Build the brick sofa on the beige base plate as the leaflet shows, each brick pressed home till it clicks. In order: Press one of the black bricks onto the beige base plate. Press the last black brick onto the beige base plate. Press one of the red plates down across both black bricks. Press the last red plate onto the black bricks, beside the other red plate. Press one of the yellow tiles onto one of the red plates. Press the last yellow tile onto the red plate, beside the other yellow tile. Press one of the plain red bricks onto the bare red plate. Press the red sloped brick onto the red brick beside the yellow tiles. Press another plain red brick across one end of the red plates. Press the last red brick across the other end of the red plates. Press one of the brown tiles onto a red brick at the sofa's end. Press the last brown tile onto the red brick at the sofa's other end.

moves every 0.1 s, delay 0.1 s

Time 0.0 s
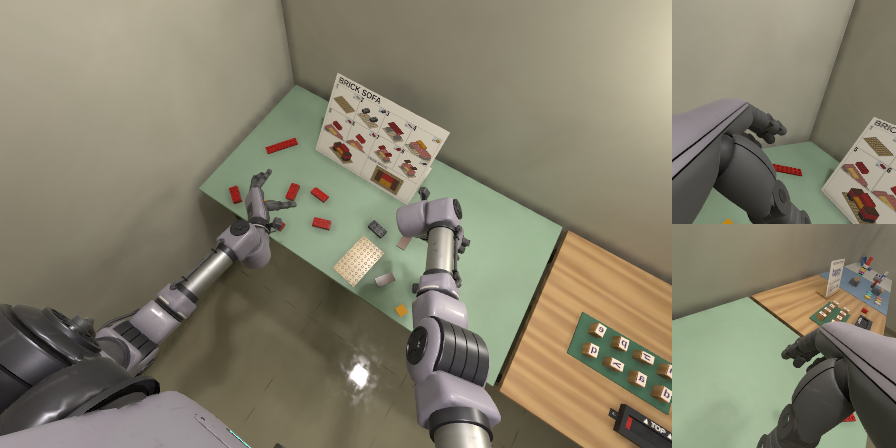C569 R575711322506597523596500473096t515488623i526605624m505606625r484606622l460602603e541624245 L460704353550556566566525429096t515512623i526395624m505394625r484394622l460398603e408650243

hold
B497502505
B490507518
B479513535
B470518551
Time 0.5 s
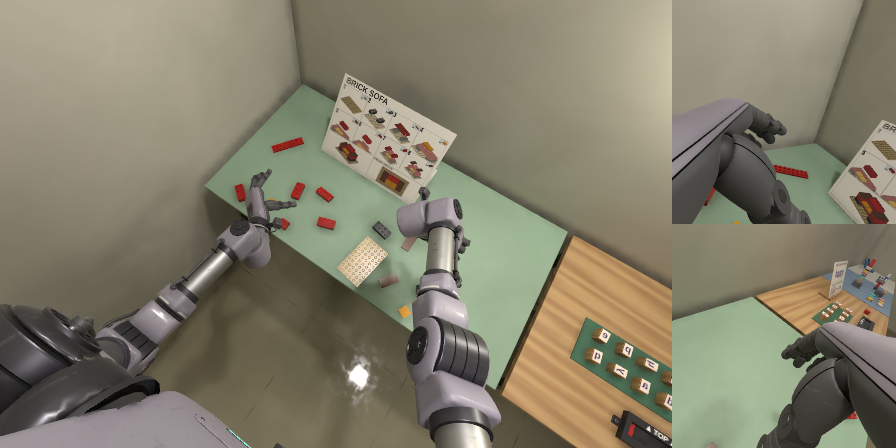C568 R575711322507597523596500473096t515488623i526605624m505606625r484606622l460602603e542624244 L460704353550556566566525429096t515512623i526395624m505394625r484394622l460398603e409650245

B463522561
B460524568
B461523566
B464521560
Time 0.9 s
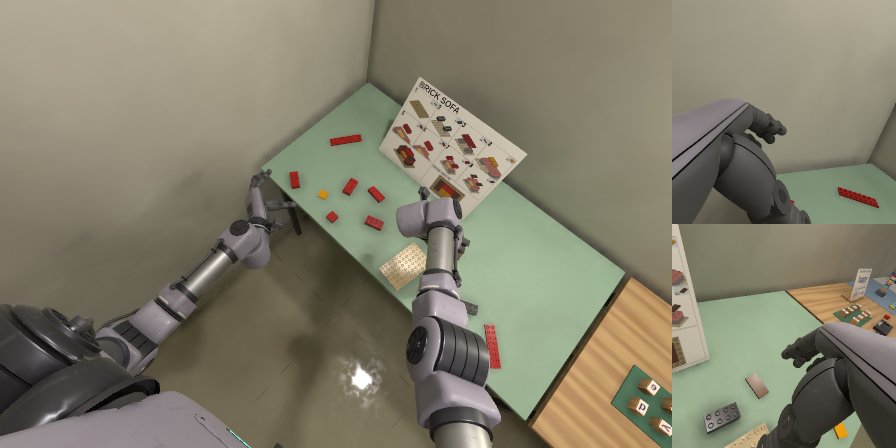C569 R574711322506597523596500473096t515488623i526605624m505606625r484606622l460602603e544624244 L459704353550556566565525429096t515512623i526395624m505394625r484394622l460398603e411650246

B470517550
B479513536
B490506519
hold
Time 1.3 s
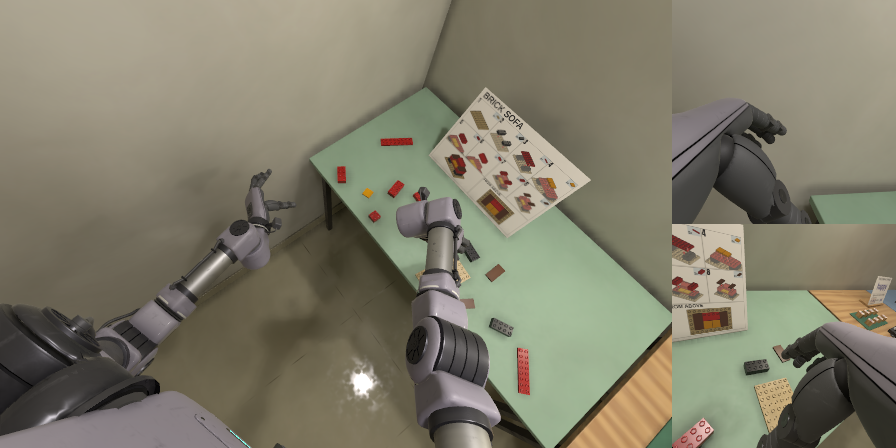C569 R574711321506597523596500473096t515488623i526605624m505606625r484606622l460602603e542624245 L459704353550556566565525429096t515512623i526395624m505394625r484394622l460398603e408650244

hold
hold
hold
hold
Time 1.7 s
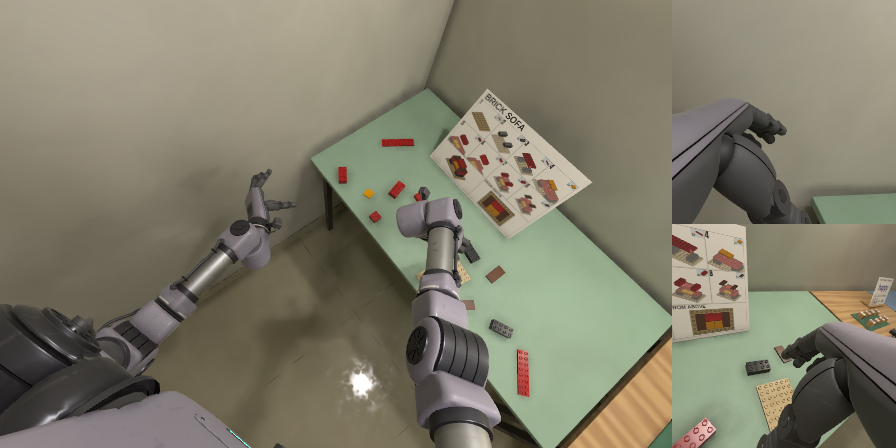C569 R575711322507597523596500473096t515488623i526605624m505606625r484606622l460602603e541624245 L459704353550556566566525429096t515512623i526395624m505394625r484394622l460398603e408650243

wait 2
Rr501487501l501497502
Rr503461494l505476506
Rr505440468l511445493
Rr504450451l512441464
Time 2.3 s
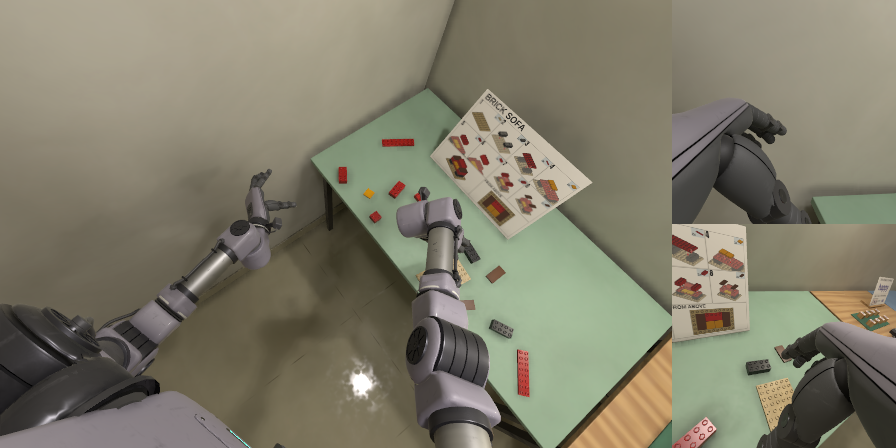C569 R575711322506597523596500473096t515488623i526605624m505606625r485589622l462595607e541624245 L460704353550556566566525429096t515512623i526395624m505394625r484394622l460398603e408650243

Rr501476453l507464452
hold
Rr500500491l500500489
Rr500500498l500501496
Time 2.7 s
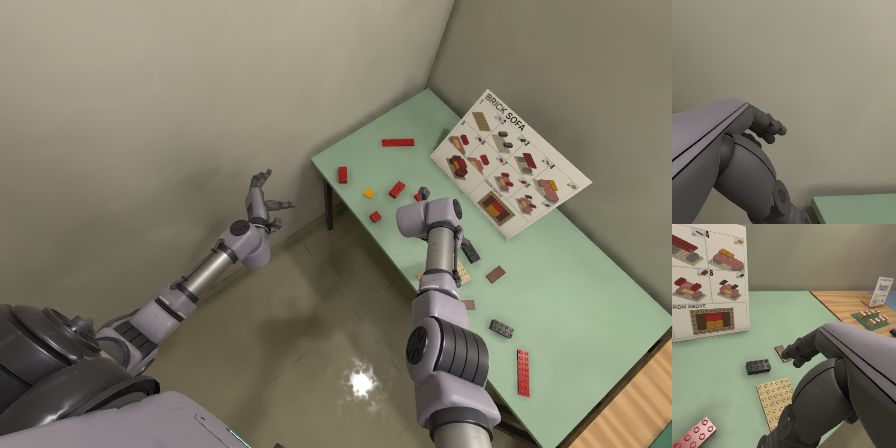C569 R575711322506597523596500473096t515488623i526605624m505606625r489540569l473537564e541624245 L460704353550556566566525429096t515512623i526395624m505394625r484394622l460398603e408650243

R508499501502500498500r500500499
R518497502504500495500
R534494502508500490500
R547490502511499486500
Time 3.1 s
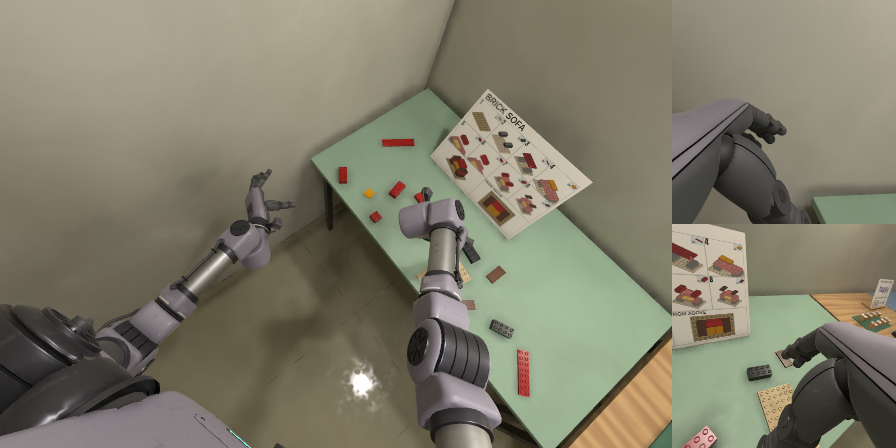C569 R578710322510596526596497473096t515488623i526605624m505606625r489540566l473538560e541625244 L459704353550556566566525429096t515512623i526395624m505394625r484394622l460398603e408650243

R556486501513498483500
R560481501514497481500
R559477499514495480500
R560472496515492478500
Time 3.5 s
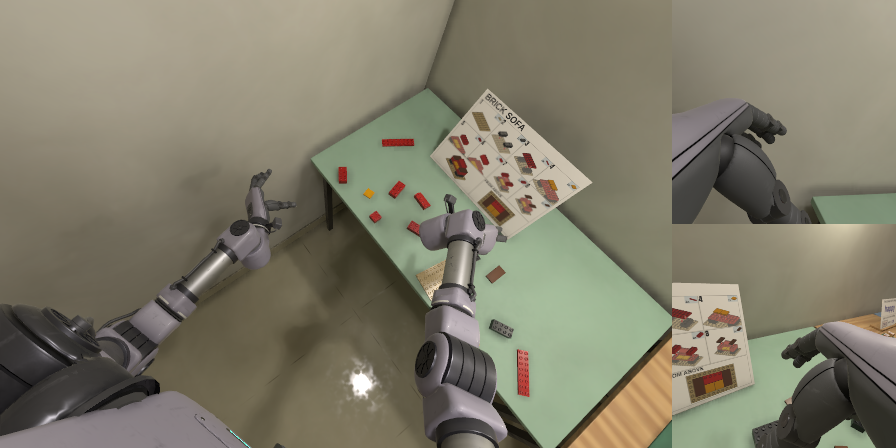C569 R601704324530585543594480474096t515488623i526605624m505606625r489540566l473538560e545630239 L460704353550556566566525429096t515512623i526395624m505394625r484394622l460398603e408650243

R557469493513490478500
R554465491512487478500
R548464490510486479500
R537469488506485482500
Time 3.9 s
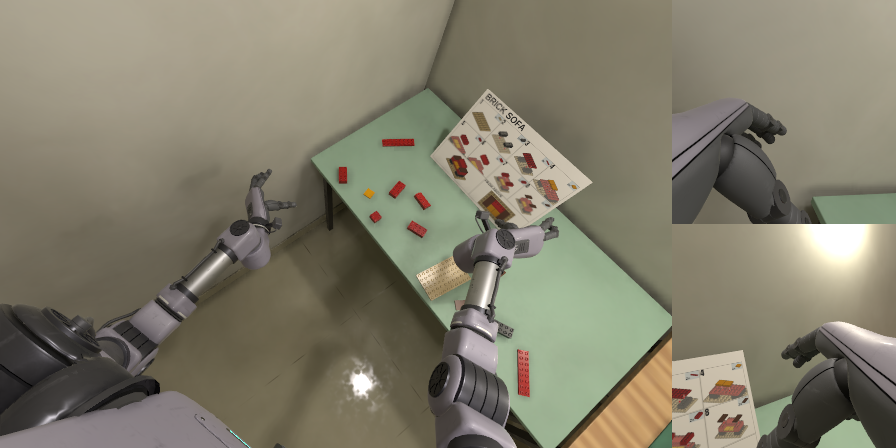C569 R626690323545563563588456481096t515488623i526605624m505606625r489540566l473538560e551636230 L459704353550556566566525429096t515512623i526395624m505394625r484394622l460398603e408650243

R523477492503485488500
R511486496501485492500
R498494501499479496500
R488497503497471498500
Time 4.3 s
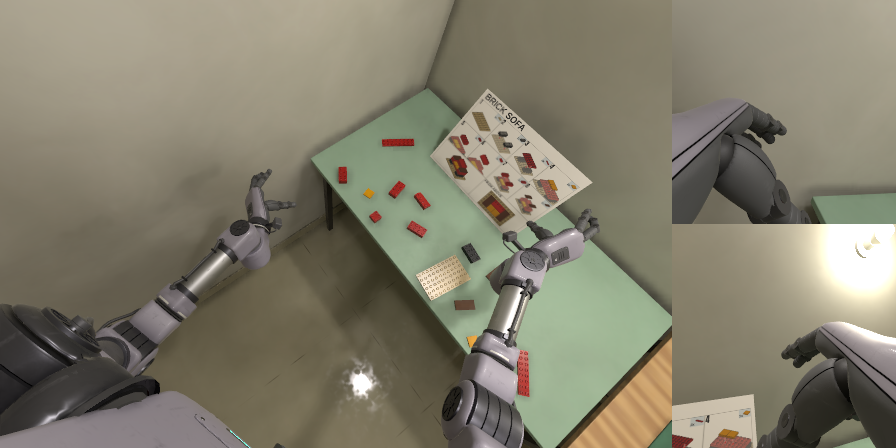C569 R637680320540551576580440497096t515488623i526605624m505606625r489540566l473538560e556640221 L460704353550556566566525429096t515512623i526395624m505394625r484394622l460398603e407650243

R480498498495467499500
R473500493493465499500
R471502488492468499500
R475502485493474499500
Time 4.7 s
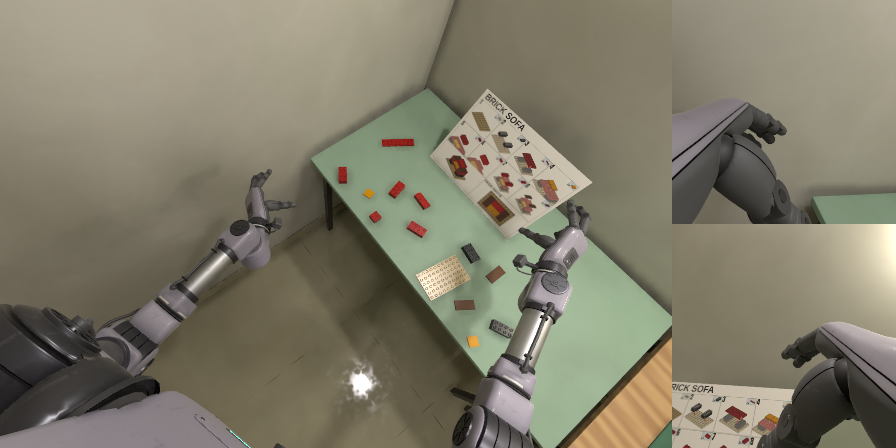C569 R628679320505557582571440537096t515488623i526605624m505606625r489540566l473538560e561644211 L460704353550556566566525429096t515512623i526395624m505394625r484394622l460398603e408650243

R486503479491480498500
R498505470488485496500
R509508458482488494500
R514510448477490492500
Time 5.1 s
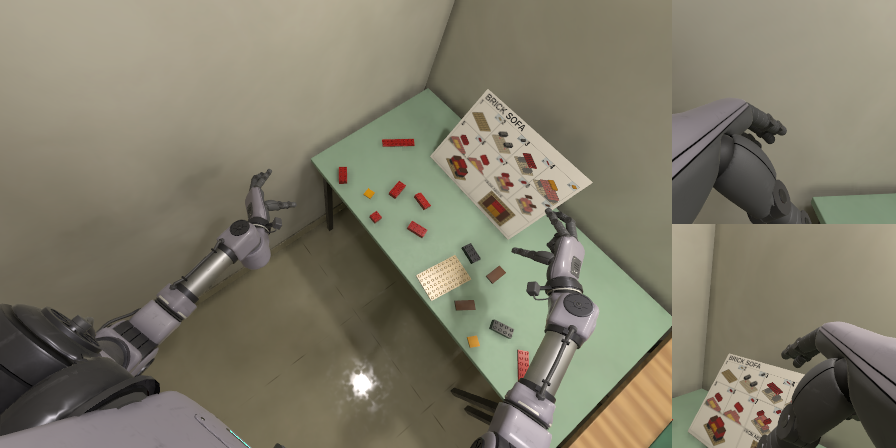C569 R621681311483568571553445565096t515488623i526605624m505606625r489540566l473538560e565646201 L459704353550556566566525429096t515512623i526395624m505394625r484394622l460398603e408650243

R517509443475493492500
R520508440474496493500
R521504441474500494500
R522500442474503493500
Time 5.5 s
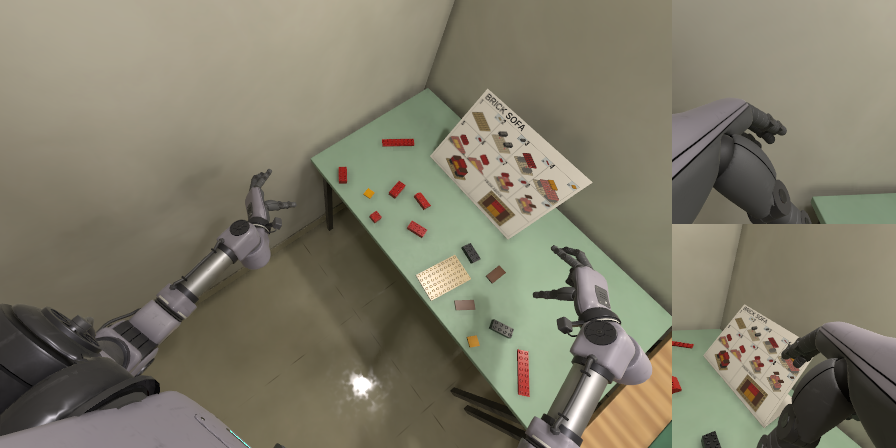C569 R629686286486590541540467586096t515488623i526605624m505606625r489540566l473538560e570646188 L460704353550556566566525429096t515512623i526395624m505394625r484394622l460398603e408650243

R520497447476504493500
R517495454480505494500
R513494467486505495500
R509495478491504497500
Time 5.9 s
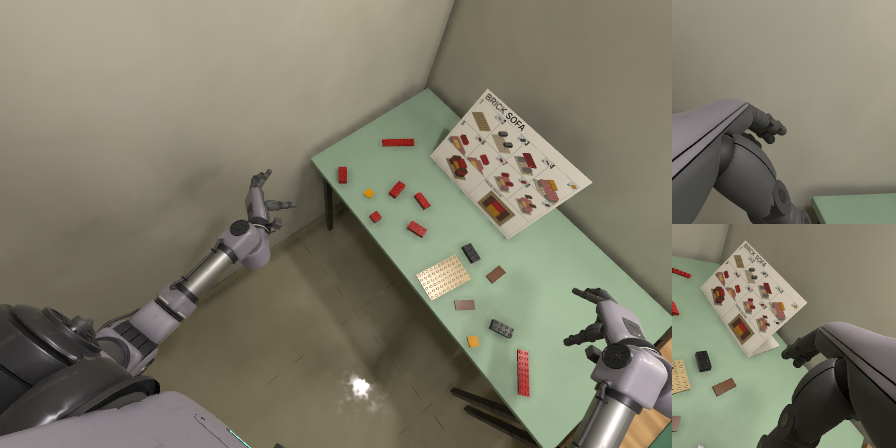C569 R638686262497600509543494590096t515488623i526605624m505606625r489540566l473538560e573645178 L460704353550556566566525429096t515512623i526395624m505394625r484394622l460398603e407650243

R505497489495502498500
hold
hold
hold
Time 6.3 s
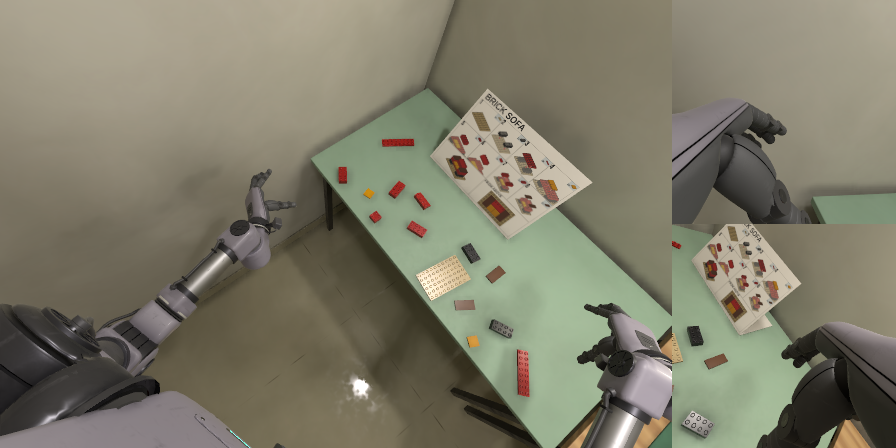C569 R640684255500600500547500588096t515488623i526605624m505606625r489540566l473538560e574644175 L460704353550556566566525429096t515512623i526395624m505394625r484394622l460398603e408650243

hold
Rt500502501i500498501m500498500
Rt500505501i499495501m500494500
Rt500509501i499491501m500491500
Rt500510501i499490500m500489500
Rt500511500i499490500m500489500
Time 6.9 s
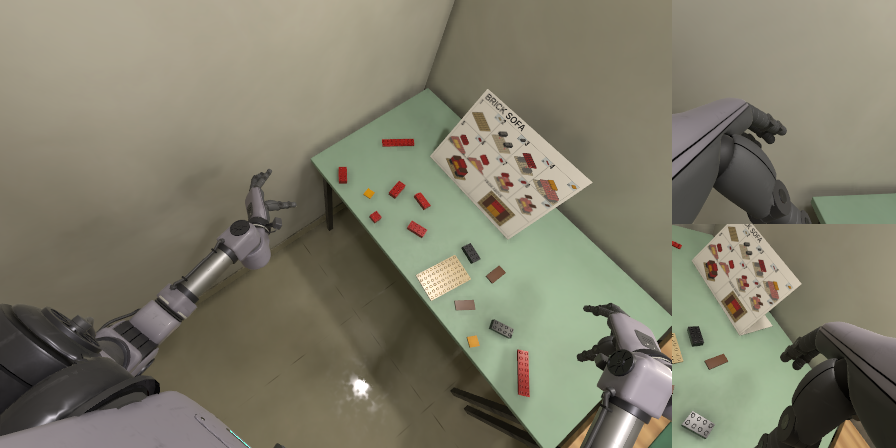C569 R640684255500600500547500589092t515493624i525599626m505601625r489540566l473538560e574644176 L460704353550556566566525429096t515512623i526395624m505394625r484394622l460398603e408650243

Rt500510500i499490500m500489500
Rt500511500i499490500m500489500
R500501500t500511500i499490500m500489500
R500502500t500511500i499490500m500489500
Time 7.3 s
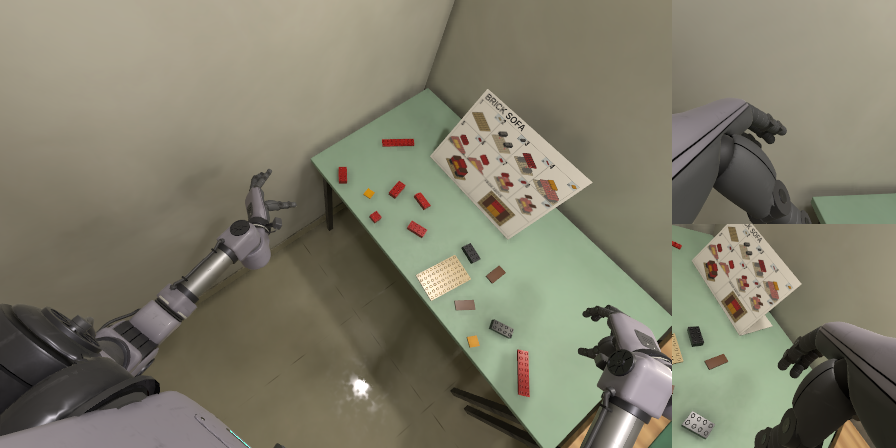C569 R640684255500600500547500589065t515506624i524586626m505587625r489540566l473538560e574644176 L460704353550556566566525429096t515512623i526395624m505394625r484394622l460398603e408650243

R500505500t500502500i500499500m500499500e500505500 L500499500e496504500
R500507500t501514498i499493499m500493498r500500498l500500498e501508500 Le494506501
R500508500t499500500i500497500m500498500r500499500l500499500e501510500 Le493507501
R500509500t500502500i500496500m500496500r500500501e501510500 Le493508501
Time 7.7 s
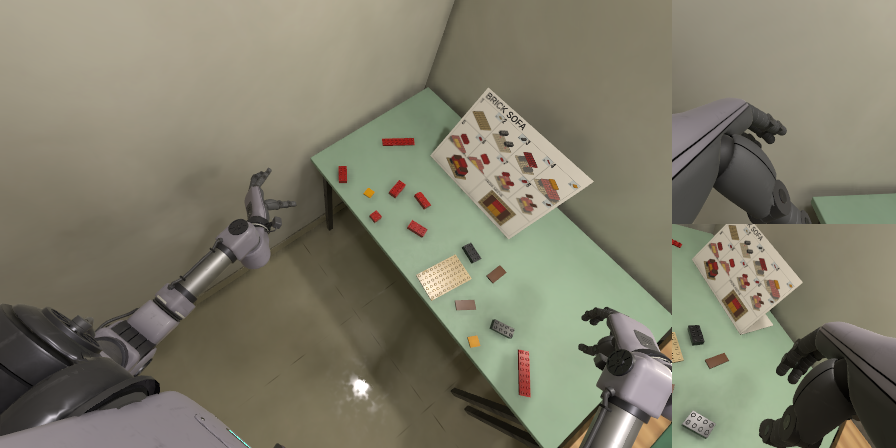C569 R640685255500600500547500589048t515516624i523579625m505578625r489540566l473538559e574644176 L460702353550556566566525429096t515512623i526395624m505394625r484394622l460398603e406649243

R500512500t500506499i500496499m500497500r500500501l500500501e500512500 Le492509501
R500515500t500499500i500499500m500500501e500514500 Le491510502
R500516500t500499500e500516500 Le490511503
R500517500e500518500 Le489513503
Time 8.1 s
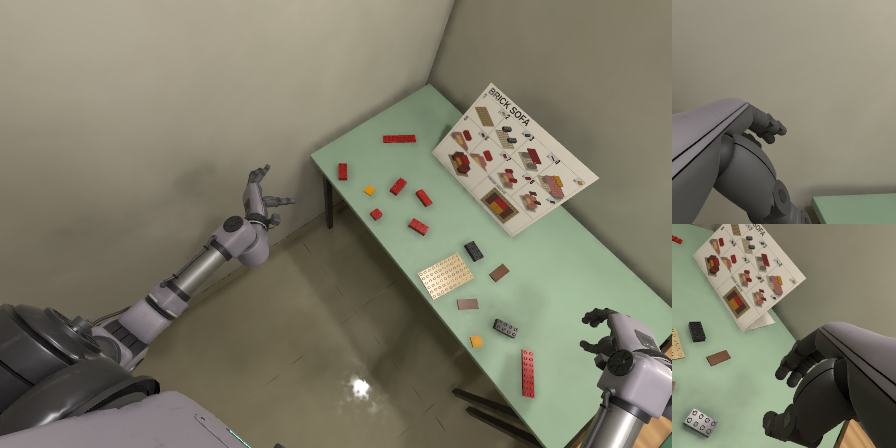C569 R640684255500600500547500589036t515522624i523573625m505574625r489540566l473537560e574644176 L460697353550556566566525429096t515512623i526395624m505394625r484394622l460398603e403648244

R500518500i500501500e500519500 Le488514504
R500520500m500500499e500520500 Le488514505
R500520500e500520500 Le488514506
R500521500e500521500 Le488513507
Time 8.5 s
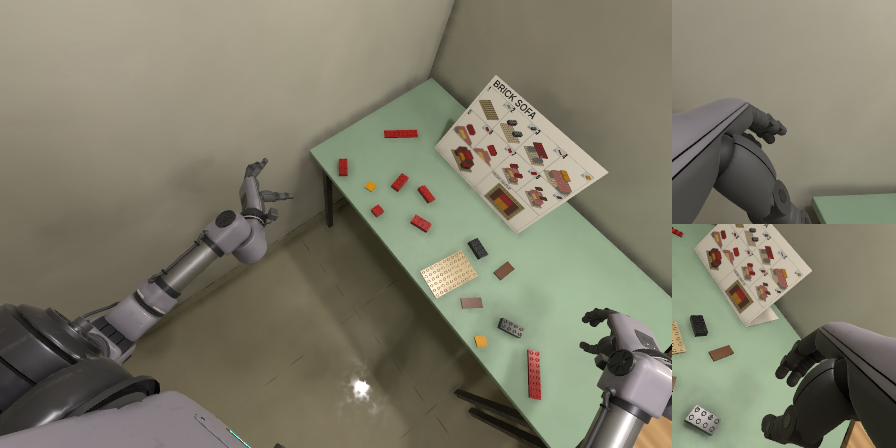C569 R640684255500600500547500589041t515519624i523575625m505575626r489540566l473538560e574644176 L459689353550556566566525429096t515512623i526395624m505394625r484394622l460398603e398646245

R500522500e500521501 Le488514507
R500523500e499522501 Le488513508
R500523500e499521501 Le488513509
R500523500e499521501 Le488512509
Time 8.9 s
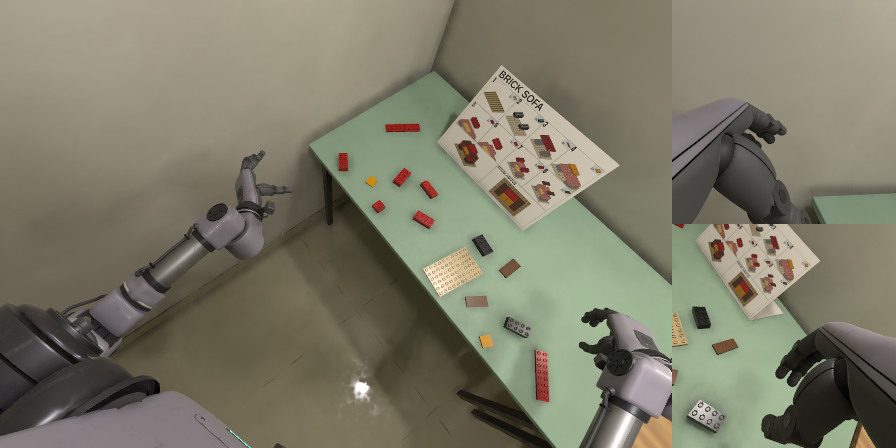C569 R640685255500600500547500589041t515519624i523575625m505575625r489540566l473538560e574644176 L460680353550556566566525429096t515512623i526395624m505394625r484394622l460398603e393643248

R499523500e499521501 Le489512510
R499523500e499522501 Le489512511
R500523500e500521500 Le489511512
R500520500e501520500 Le489510512
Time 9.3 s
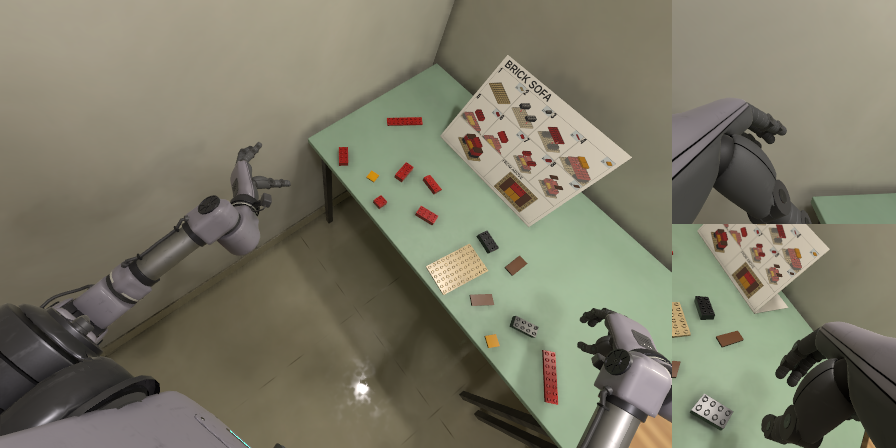C569 R640686256500600500546500589041t515519624i523575625m505575625r489540566l473538560e574645176 L459671353550556566566525429096t515512623i526395624m505394625r484394622l460398603e389639252

R500519500e501520500 Le490510512
R500520500e501521500 Le490510513
R500519500e501521500 Le490509514
R500517500e502520499 Le490508515
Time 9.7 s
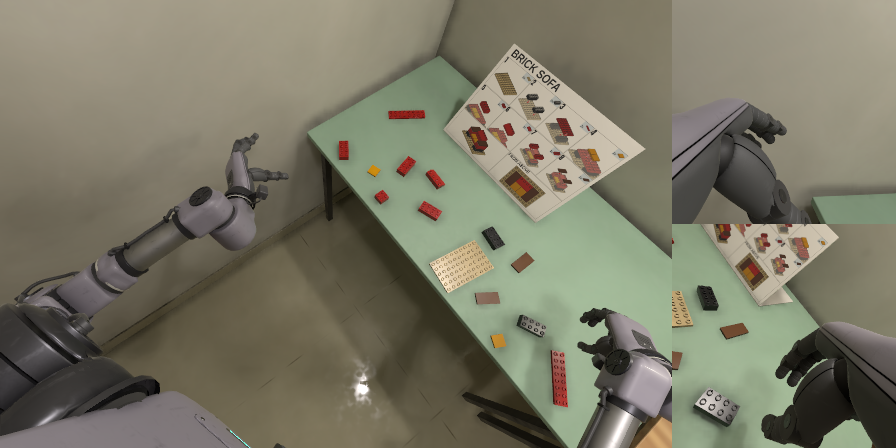C569 R640686255500600500546500589041t515519624i523575625m505575625r489540566l473538560e574645176 L460662353550556566566525429096t515512623i526395624m505394625r484394622l460398603e384634257

R500515500e502519499 Le491507514
R500514500e501516500 Le493506512
R500512500e501512500 Le495504509
R500510500e500510500 L500501500e496503507
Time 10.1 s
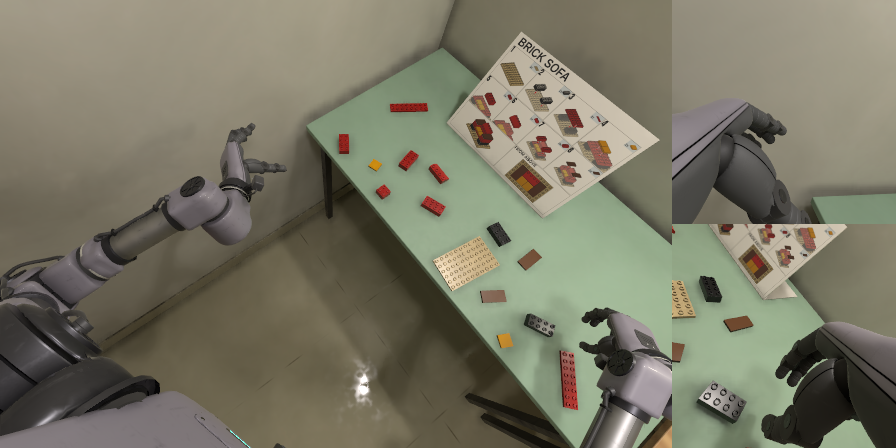C569 R640684255500600500547500589041t515519624i523575625m505575625r489540566l473538560e574644176 L460653353550556566566525429096t515512623i526395624m505394625r484394622l460398603e380629263

R500508500e500508500 Le497503506
R500507500e500506500
R501505500e500504501
hold
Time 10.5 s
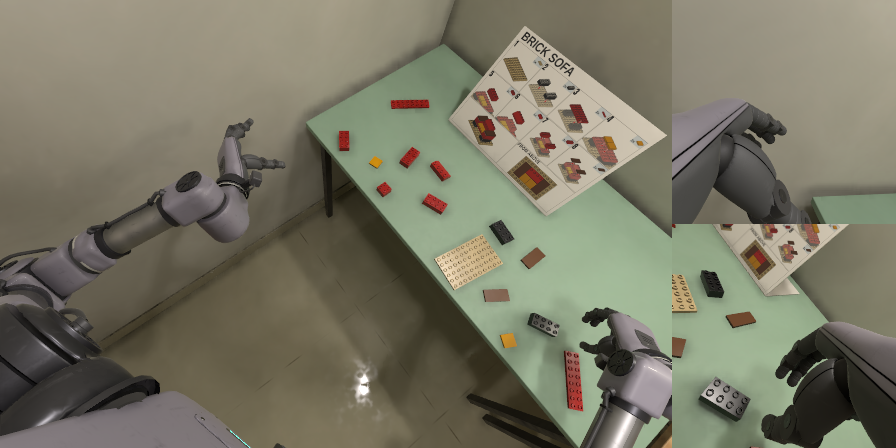C569 R640684255500600500547500589041t515519624i523575625m505575625r489540566l473538560e574644176 L460650353550556566566525429096t515512623i526395624m505394625r484394622l460398603e379626266

hold
hold
R495507504
R489515508
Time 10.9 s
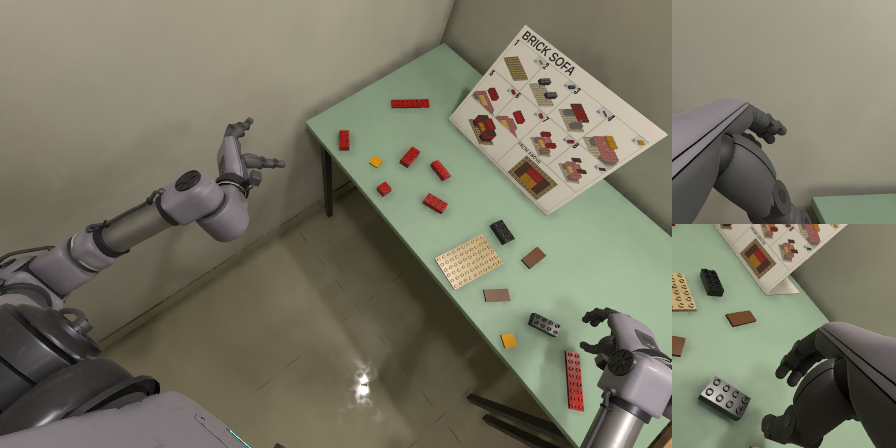C569 R640684256500600500547500589041t515519624i523575625m505575625r489540566l473538560e574644176 L460649353550556566566525429096t515512623i526395624m505394625r484394622l460398603e379626266

R484525512
R484532512
R487534510500499500500
R491532507
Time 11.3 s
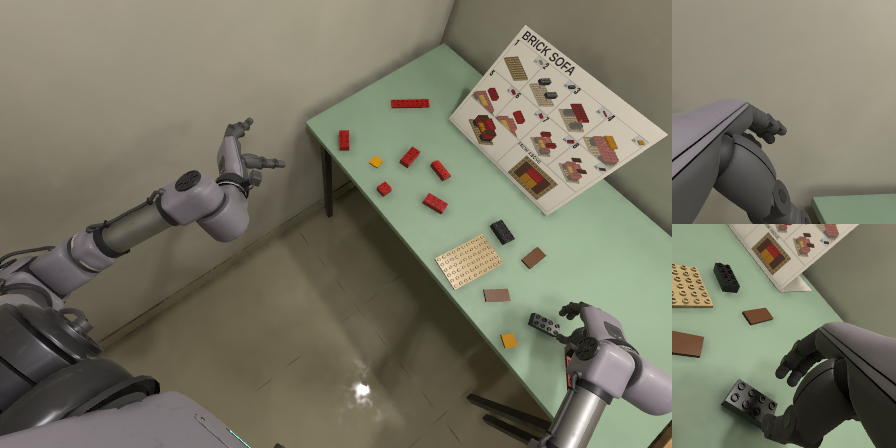C569 R634696260500600500546500589041t515519624i523575625m505575625r489540566l473538560e567648181 L460649353550556566566525429096t515512623i526395624m505394625r484394622l460398603e379626266

R495528504
R498523502
R500516500
R500511500
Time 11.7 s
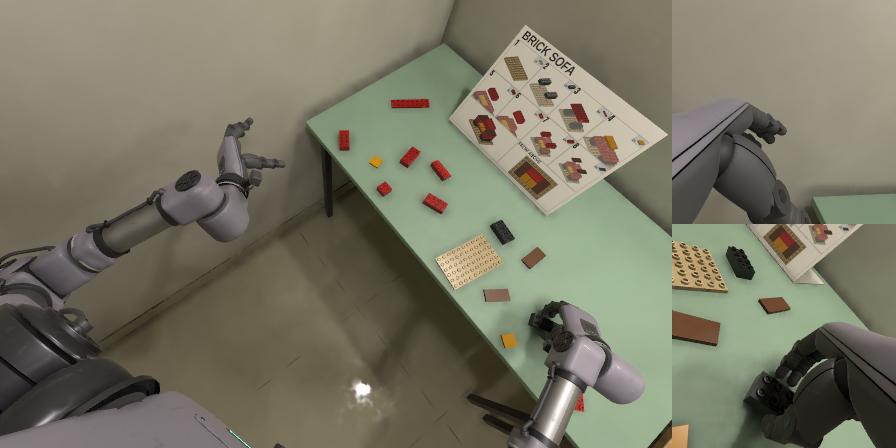C569 R632707262500600500546500589041t515519624i523575625m505575625r489540566l473538560e564649185 L460649353550556566566525429096t515512623i526395624m505394625r484394622l460398603e379626266

R500505500
R499505499
Rt500504500i500499500m500499500
Rt500508500i500497500m500497500r500500498l500500498
R499504498t500515498i500494499m500494499r500500497
